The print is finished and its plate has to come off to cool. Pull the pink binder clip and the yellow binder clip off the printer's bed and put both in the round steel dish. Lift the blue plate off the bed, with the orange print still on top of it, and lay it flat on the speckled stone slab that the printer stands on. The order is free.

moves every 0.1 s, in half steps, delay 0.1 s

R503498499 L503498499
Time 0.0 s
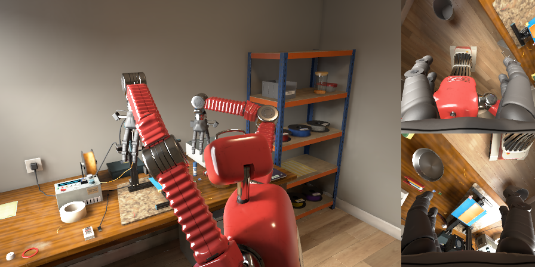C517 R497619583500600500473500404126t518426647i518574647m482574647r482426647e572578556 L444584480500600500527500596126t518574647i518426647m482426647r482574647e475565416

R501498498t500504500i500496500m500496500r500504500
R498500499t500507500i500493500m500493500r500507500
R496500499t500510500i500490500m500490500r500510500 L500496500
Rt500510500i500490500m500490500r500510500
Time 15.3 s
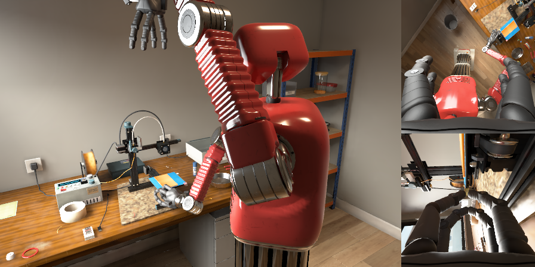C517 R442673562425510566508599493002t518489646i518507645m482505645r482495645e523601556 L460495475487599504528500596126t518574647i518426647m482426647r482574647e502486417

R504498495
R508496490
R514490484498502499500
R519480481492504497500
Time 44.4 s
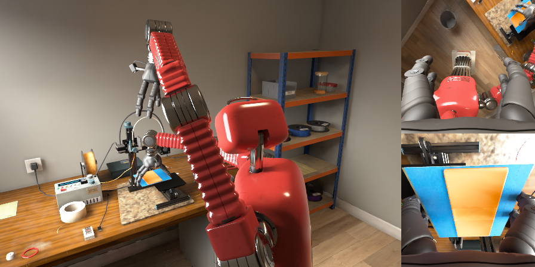C517 R428664580497600506413500451126t519416639i518588637m482587638r482415639e511615568 L460545475486599504528500596126t518574647i518426647m482426647r482574647e490533408

R426508461
R426510461
R433516465
R440522470
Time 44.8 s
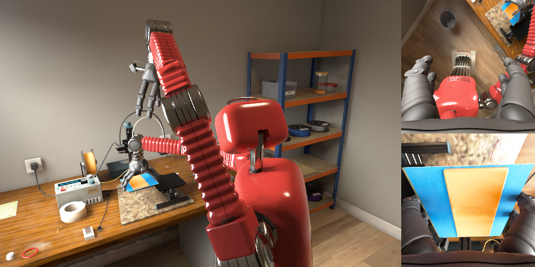C517 R413667572497600506413500451126t519416639i518588637m482587638r482415639e496615557 L459545475486599504528500596126t518574647i518426647m482426647r482574647e490533408

R459538484t500522508r500535511
R476550496
R497558509
R510554516
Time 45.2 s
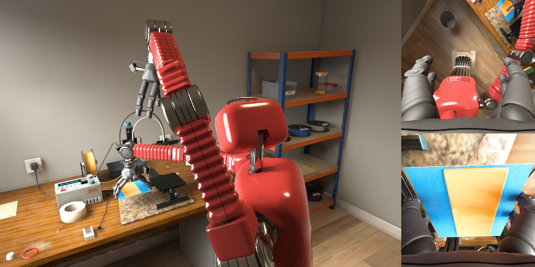C517 R407677571497600506413500451126t519416639i518588637m482587638r482415639e489619549 L459545475486599504528500596126t518574647i518426647m482426647r482574647e490533408

R520548521
R523538525e523516518
R522530522e520510517
R516524514
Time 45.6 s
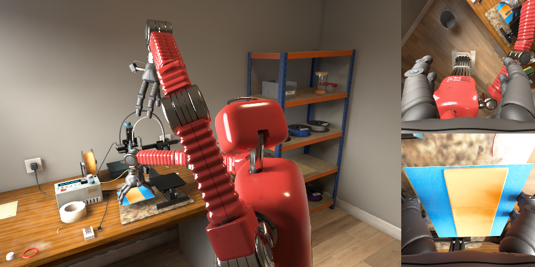C517 R411687576497600506413500451126t519416639i518588637m482587638r482415639e492623552 L460545475486599504528500596126t518574647i518426647m482426647r482574647e490533408

R511522506
R506518502
R503510499
R503506499
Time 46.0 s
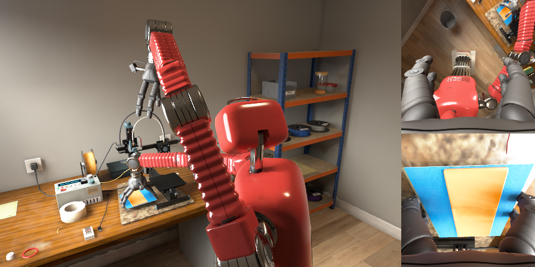C517 R412691577497600506413500451126t519416639i518588637m482587638r482415639e493625553 L459545475486599504528500596126t518574647i518426647m482426647r482574647e490533408

hold
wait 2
Rt500521508i500464512m500463512r500532510
Rt500520508i500465512m500464512r500530510
Rt500516507i500471511m500470511r500524509
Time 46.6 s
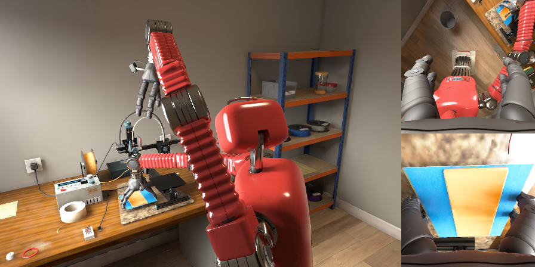C517 R412692577497600506413500451126t519415639i518588637m482587638r482414638e493625552 L460545475486599504528500596126t518574647i518426647m482426647r482574647e490533408

Rt500514506i500475510m500474510r500520508
R500498500t500507503i500488506m500487506r500510505
Rt500501500i500500501m500500501r500501500
Rt500501500i500501499m500501499r500501500
Rt500501500r500501500
Rt500500501i500499500
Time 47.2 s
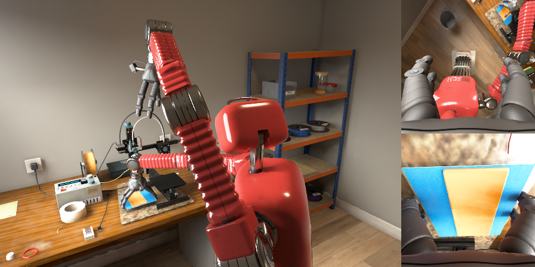C517 R412692577497600506413500451126t519414637i518590635m482589636r482413637e493625552 L459545475486599504528500596126t518574647i518426647m482426647r482574647e490533408

Rt500499500i500500501m500500499r500499500
Rt500496497i500504499m500504498r500495498
Rt500496496i500504498m500505497
Ri500502499m500503499
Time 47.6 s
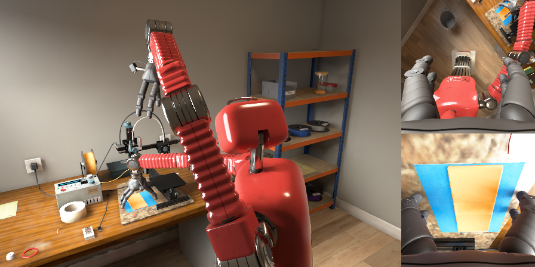C517 R412692577497600506413500451126t519410635i518593635m482592635r482409636e493625552 L460545475486599504528500596126t518574647i518426647m482426647r482574647e490533408

R503496499t500497498m500502499r500498498
R503494499t500497499r500498498
R503488499i500500499m500501499r500498498
R497478495i500501499r500498499
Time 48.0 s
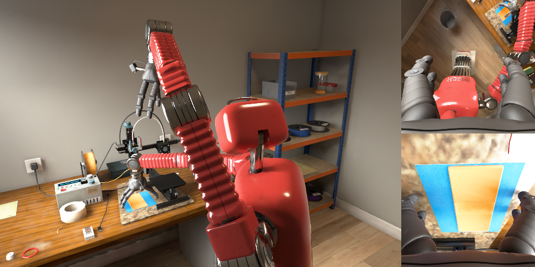C517 R412692577497600506413500451126t519407633i518594634m482594634r482407634e493625553 L460545475486599504528500596126t518574647i518426647m482426647r482574647e490533408

R493464489
R486452479
R479440468
R483428455t500497497i500503498m500505498r500496498
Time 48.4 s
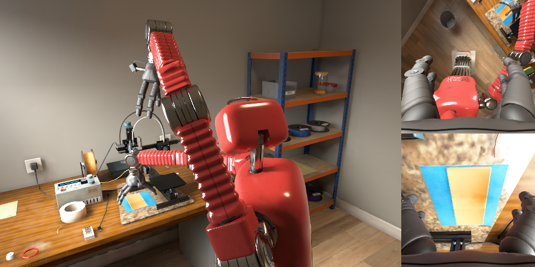C517 R409683573497600506413500451126t519406633i518595633m482593634r482406633e492621552 L460545475486599504528500596126t518574647i518426647m482426647r482574647e490533408

R494416448t500493494i500507495m500509495r500492495
R508408444i500507495
R516404444i500506496e518462521
R519416449m500501499
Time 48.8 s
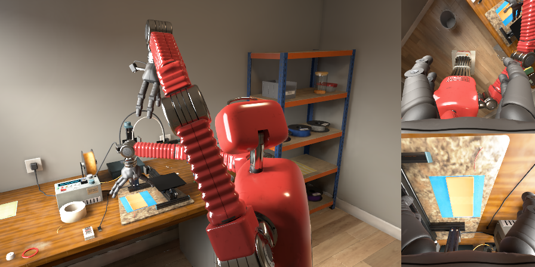C517 R410665561496600506413500451126t519400627i518600630m482602629r482398629e494615555 L460545475486599504528500596126t518574647i518426647m482426647r482574647e490533408

R516438465
R511466478
R505484491
hold
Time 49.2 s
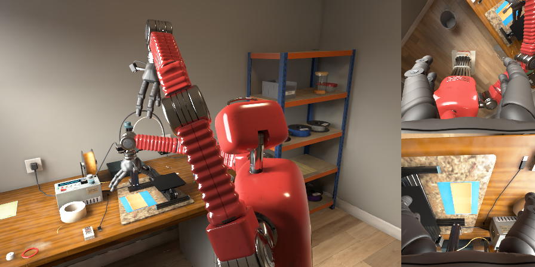C517 R412657556497600506413500451126t519399627i518602629m482602629r482398629e495612556 L460545475486599504528500596126t518574647i518426647m482426647r482574647e490533409

hold
hold
hold
hold
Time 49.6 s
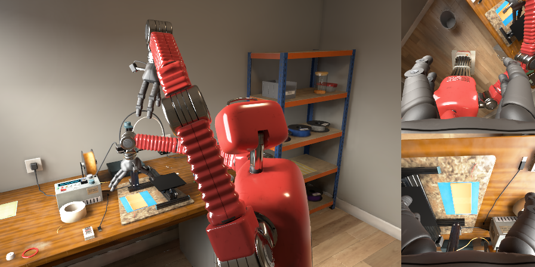C517 R412657556497600506413500451126t519399627i518602629m482602629r482398629e495612556 L460545475486599504528500596126t518574647i518426647m482426647r482574647e490533409

hold
hold
hold
hold
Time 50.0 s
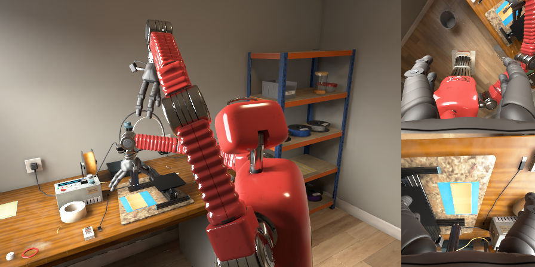C517 R412657556497600506413500451126t519399627i518602629m482602629r482398629e495612556 L460545475486599504528500596126t518574647i518426647m482426647r482574647e490533409

done
